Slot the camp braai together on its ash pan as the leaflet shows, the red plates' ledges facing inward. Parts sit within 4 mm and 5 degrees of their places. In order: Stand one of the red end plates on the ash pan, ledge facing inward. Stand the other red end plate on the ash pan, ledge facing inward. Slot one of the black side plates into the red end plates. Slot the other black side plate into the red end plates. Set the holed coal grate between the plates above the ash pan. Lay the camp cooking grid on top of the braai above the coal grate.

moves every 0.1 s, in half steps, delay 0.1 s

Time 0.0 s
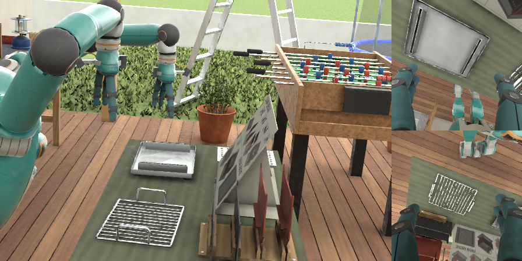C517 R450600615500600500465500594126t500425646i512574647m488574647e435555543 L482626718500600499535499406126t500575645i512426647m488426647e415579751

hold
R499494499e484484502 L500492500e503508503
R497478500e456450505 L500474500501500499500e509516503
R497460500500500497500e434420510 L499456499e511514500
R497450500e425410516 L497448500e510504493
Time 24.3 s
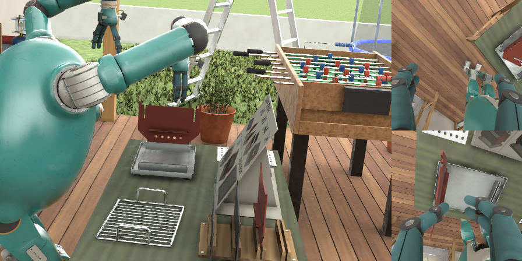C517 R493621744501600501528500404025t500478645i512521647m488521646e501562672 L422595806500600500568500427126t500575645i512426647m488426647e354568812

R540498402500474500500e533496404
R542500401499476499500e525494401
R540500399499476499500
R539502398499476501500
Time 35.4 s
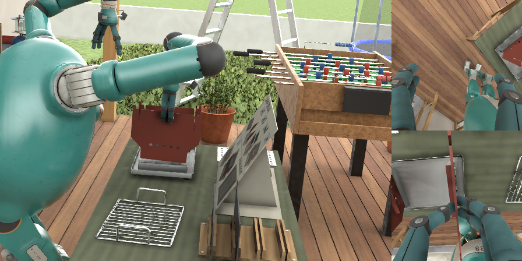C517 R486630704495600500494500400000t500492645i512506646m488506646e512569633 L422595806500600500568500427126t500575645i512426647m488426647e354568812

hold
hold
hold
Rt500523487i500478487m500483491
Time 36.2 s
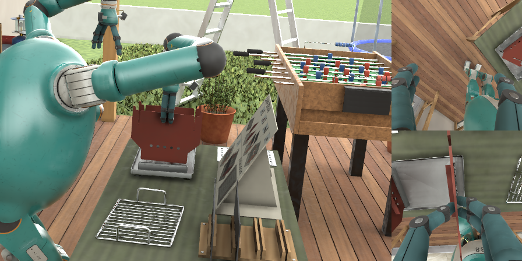C517 R486630704495600500494500400000t500492645i512505646m488506646e512569633 L422595806500600500568500427126t500575645i512426647m488426647e354568812

R497500500
R497502500
R500504500
R500506500
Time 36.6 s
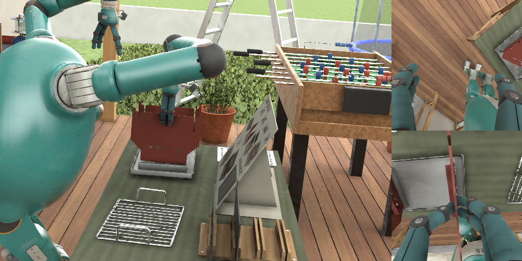C517 R486631704495600500494500400000t500492645i512505646m488506646e512570633 L422595806500600500568500427126t500575645i512426647m488426647e354568812

R500508500
R500494500
R503494500
hold
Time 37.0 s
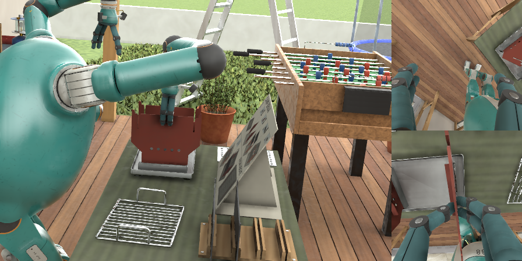C517 R486632704495600500494500400000t500492645i512505646m488506646e513570633 L422596806500600500568500427126t500575645i512426647m488426647e354568812

hold
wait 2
R501492499
R501486499501502501500
R501484501
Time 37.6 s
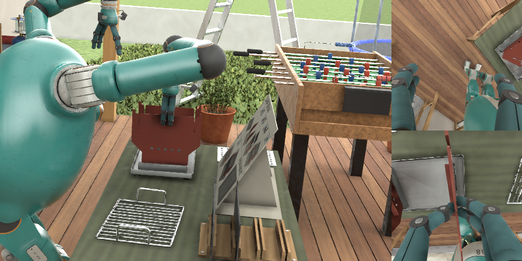C517 R486632704495600500494500400000t500492645i512505646m488506646e512570633 L422595806500600500568500427126t500575645i512426647m488426647e354568812

R503486500501502504500
R501492499
R501496499501502504500
R501496499501502504500
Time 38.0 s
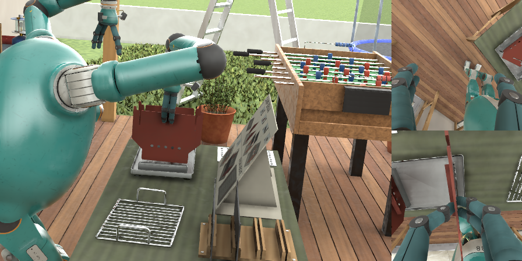C517 R486630704493600501493501400000t500492645i512505646m488506646e512570631 L422595806500600500568500427126t500575645i512426647m488426647e354568812

R501494499501502504500
hold
hold
hold
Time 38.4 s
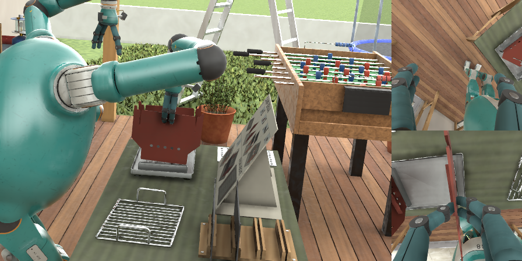C517 R487630703490600502492501400000t500492645i512505646m488506646e512571630 L422595805500600500568500427126t500575645i512426647m488426647e354568812

hold
hold
hold
hold
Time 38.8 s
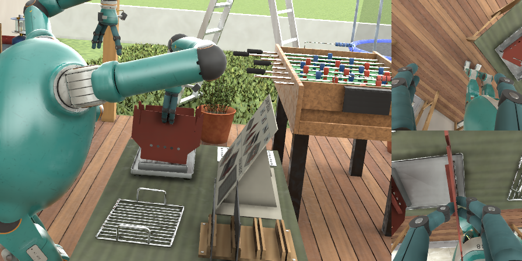C517 R487630703490600502492501400000t500492645i512505646m488506646e512571630 L422595806500600500568500427126t500575645i512426647m488426647e354568812

hold
hold
R500496500
R500498500
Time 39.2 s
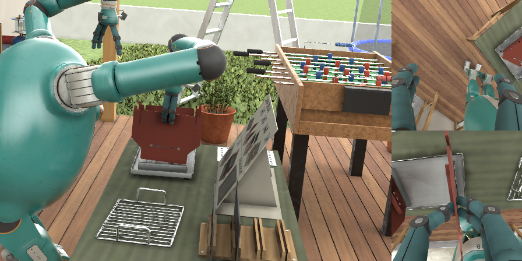C517 R487630703490600502492501400000t500492645i512505646m488506646e512571630 L422595806500600500568500427126t500575645i512426647m488426647e354568812

R499500499
R499504499
R500506500
R500506500
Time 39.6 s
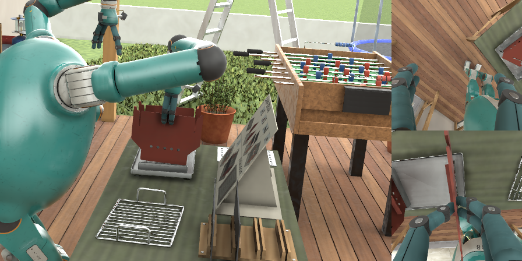C517 R486631703490600502492501400000t500492645i512505646m488506646e513571630 L422595806500600500568500427126t500575645i512426647m488426647e354568812

R499506501
R497506500499500499500
R494506500500500497500
R494504500501500496500
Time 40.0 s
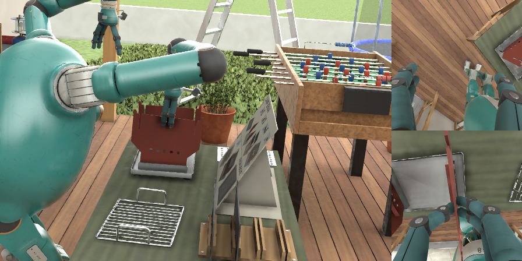C517 R486634703491600501492501400000t500492645i512505646m488506646e513573631 L422595805500600500568500427126t500575645i512426647m488426647e354568812

R494504500501500496500
R493506499501500496500
R494506497
R496506499503500497500
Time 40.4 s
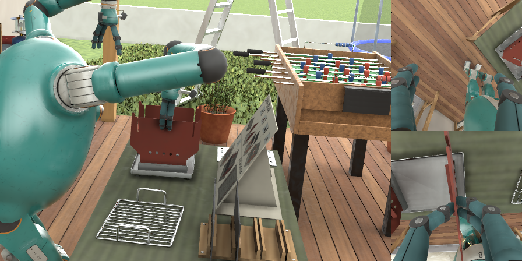C517 R485636703494600502492502400000t500492645i512505646m488506646e513573632 L422595806500600500568500427126t500575645i512426647m488426647e354568812

R496506499
R499506499
R499506499
R499506499
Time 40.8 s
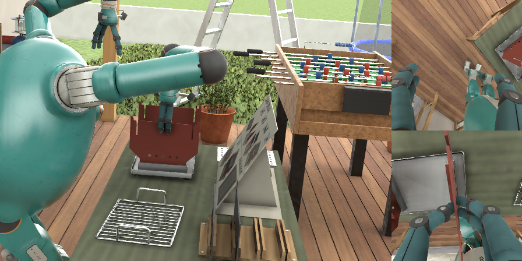C517 R485638703495600503492503400000t500492645i512505646m488506646e513574631 L422595805500600500568500427126t500575645i512426647m488426647e354568812

R500504500
R500496500
hold
hold
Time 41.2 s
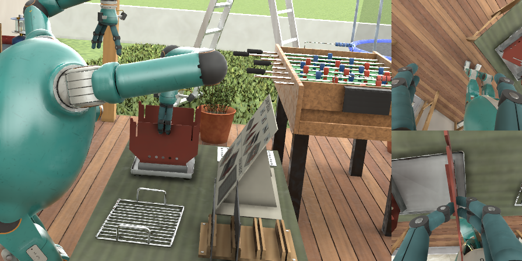C517 R484639703495600503492503400000t500492645i512505646m488506646e513574632 L422595805500600500568500427126t500575645i512426647m488426647e354568812

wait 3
R500498500t500516491i500485492m500488494
Rt500505498i500495498m500496498
Rt500499500i500501500m500501500
R500496500t500498500i500502500m500502500
R501490499500504497500t500497500i500503500m500503500
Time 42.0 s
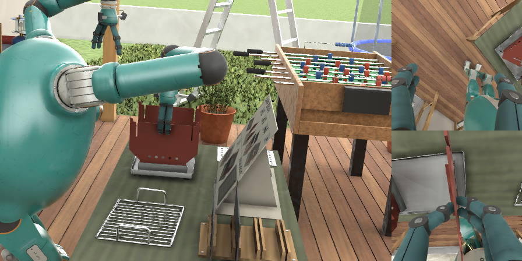C517 R484639703495600503492503400000t500490645i512507646m488508647e513574632 L422595805500600500568500427126t500575645i512426647m488426647e354568812

R501482499500508497500t500496500i500505500m500505500
R500464497499516496500t500489500i500512500m500511500
R503448494497522494500t500491500
R507444487499528493500i500509500
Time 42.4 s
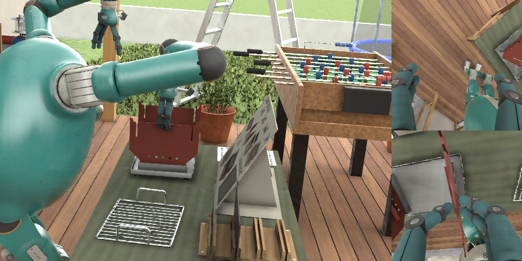C517 R485631702499600503481503402018t500481645i512516646m488517647e512570631 L422595805500600500568500427126t500575645i512426647m488426647e354568812

R511446477497534492500m500504500
R520458460494536492500
R526472447494536492500
R532490433496534493500e483486435
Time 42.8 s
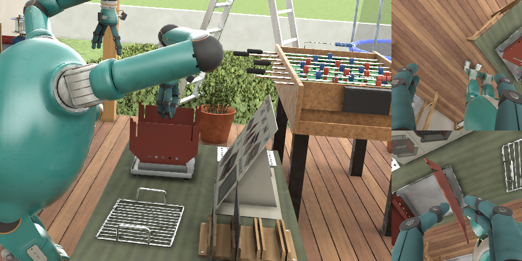C517 R488623696505600500459502409024t500479645i512520646m488520647e510565627 L422595806500600500568500427126t500575645i512426647m488426647e354568812

R539498423496534493500
R543506416493532493500
R545512412493530493500
R543518411494530494500
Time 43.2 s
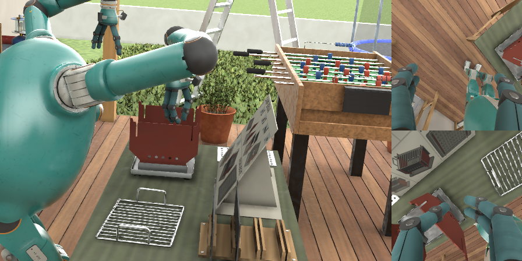C517 R496623679509599495438502422024t500479645i512520646m488521647e506564611 L422595805500600500568500427126t500575645i512426647m488426647e354568812

R545520409494530494500
R546520408493528496500
R547522409491528494500
R547522409491528494500
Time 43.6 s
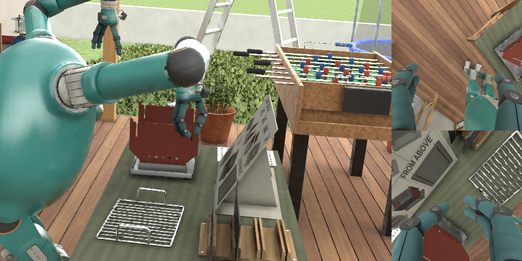C517 R506627659511599488422501437024t500479645i512520646m488521647e498568593 L422595805500600500568500427126t500575645i512426647m488426647e354568812

R546522411493528496500
R545522409493528496500
R545522409493528496500
R547522409491530497500
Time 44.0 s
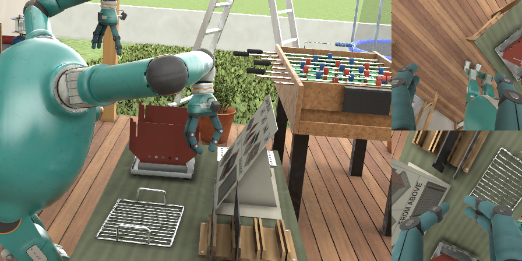C517 R516632639510598481411501455024t500479645i512520646m488521647e489571580 L422595805500600500568500427126t500575645i512426647m488426647e354568812

R547522409491530497500
R546522411491528497500
R545522412491528497500
R546522413491530497500
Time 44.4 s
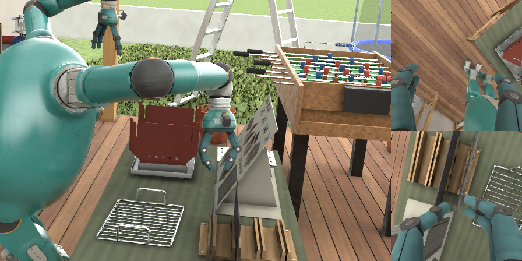C517 R526637619507596474403500476024t500479645i512520646m488521647e481572573 L422595805500600500568500427126t500575645i512426647m488426647e354568812

R545522415491530497500
R540520422493528499500
R535518433493524499500
R525514455494516500500
